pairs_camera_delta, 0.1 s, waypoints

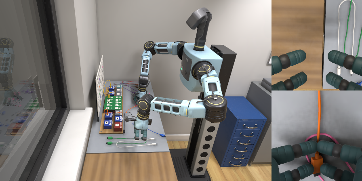R 29 120 1555, -13 90 41, -60 -40 69, 0, tips 19 -6 109, 19 7 109, -19 12 108, -19 -12 108. L 14 248 1047, -16 87 47, -6 -49 87, 27, tips 19 21 109, 19 -21 109, -19 -21 109, -19 21 109. Base. Camera 854, 4 -88 -48

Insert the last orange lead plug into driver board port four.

R: position x=+0 y=-9 z=-5 rotation rx=+0.4 ry=+0.1 rz=+0.0 thumb thumb_x=+0 thumb_y=+2 thumb_z=+0 index index_x=+0 index_y=-1 index_z=-1 middle middle_x=+0 middle_y=-2 middle_z=-1 ring ring_x=+0 ring_y=+2 ring_z=-1 | L: position x=+0 y=+0 z=+0 grip=+1 thumb thumb_x=+0 thumb_y=+0 thumb_z=+0 index index_x=+0 index_y=+0 index_z=+0 middle middle_x=+0 middle_y=+1 middle_z=-1 ring ring_x=+0 ring_y=+0 ring_z=+0 | base forward=+0 left=+0 turn_left=+0.0
